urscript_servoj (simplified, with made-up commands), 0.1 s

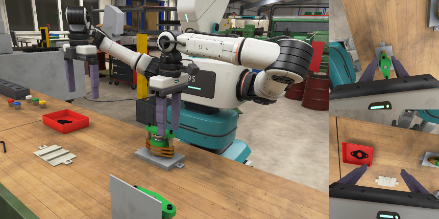R joints 134 55 -106 102 -61 105 -134, 401 -290 177, 0 0 -100, -1 100 0, 128. L joints 116 26 -89 110 117 -93 -4, 349 60 114, 0 0 -100, 100 0 0, 54. Torso joints 253. Base. Camera 934 496 418, -75 -58 -32, -62 79 2
right: servoj([2.3457, 0.9682, -1.8574, 1.7722, -1.0717, 1.8383, -2.3382])
right: rq_move(0)
left: servoj([2.0302, 0.4477, -1.5490, 1.9232, 2.0358, -1.6292, -0.0776])
left: rq_move(147)
set_torso([0.253])
set_base([0.000, 0.000, 0.0000])

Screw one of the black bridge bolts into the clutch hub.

left: servoj([2.0393, 0.4798, -1.5485, 1.9346, 2.0454, -1.6424, -0.0953])
set_base([0.000, 0.000, -0.0001])
